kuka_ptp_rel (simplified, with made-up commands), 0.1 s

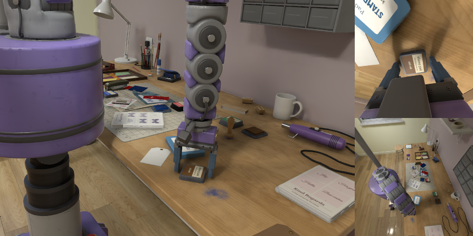R joints 53 23 1 28 -26 1 -68, 284 -343 20, 0 1 -100, 61 -79 -1, 81. Torso joints 181. Base. Camera -194 -835 434, 60 71 -37, 78 -62 5

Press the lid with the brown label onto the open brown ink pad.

PTP_REL {A1 0.39, A2 0.04, A3 -1.02, A4 0.07, A5 0.72, A6 -0.24, A7 0.78}
